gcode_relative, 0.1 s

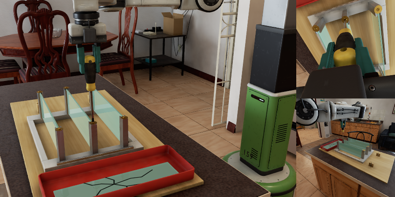R 871 236 304, 0 2 -100, 99 -10 -1, 31. Base. Camera 1110 1123 551, -40 -85 -35, -90 43 1

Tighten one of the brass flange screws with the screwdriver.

G91 G1 X0.0 Y0.0 Z0.0 A0.0 B0.0 C-12.2 S21.8
